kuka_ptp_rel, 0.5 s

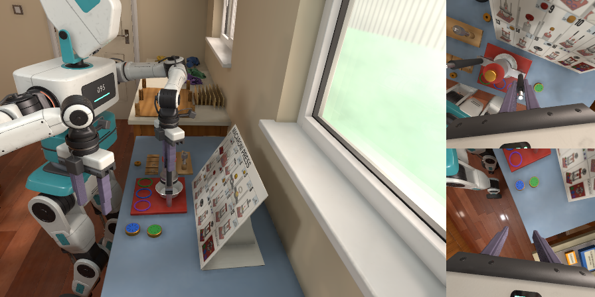R joints 107 84 -86 120 -78 107 -42, 340 -390 268, 0 0 -100, 98 -19 0, 68. L joints 102 0 -97 81 -77 85 129, 427 -69 204, 0 0 -100, 76 -65 0, 18. Torso joints 375. Base. Camera 728 -897 786, -11 86 -49, 98 18 9

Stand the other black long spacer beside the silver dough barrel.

L: PTP_REL {A1 -0.41, A2 -0.05, A3 -0.35, A4 0.05, A5 -0.33, A6 -0.43, A7 0.05}
L: GRIP(31.6)
